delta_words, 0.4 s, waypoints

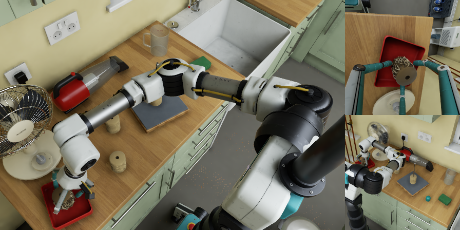R -279 945 285, -34 94 -10, -90 -35 -26, 71, tips 0 -42 199, 37 21 199, -36 21 199. Camera 995, 7 83 56, 100 -9 0

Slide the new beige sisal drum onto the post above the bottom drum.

R right 25 up 70 away 22 tipaway 1 cw 2 open 1t500500500i500500500m500501500
